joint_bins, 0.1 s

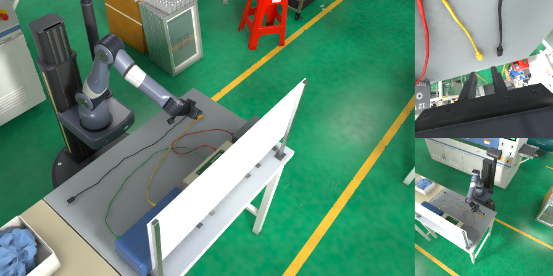R joints -14 31 86 53 63 -103, 493 272 65, -1 74 -68, -100 -2 0, 31. Torso joints 309. Base. Camera 1278 -707 1345, -38 53 -76, 76 64 6

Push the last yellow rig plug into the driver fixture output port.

128 128 128 128 128 128 72 128 128 128 128
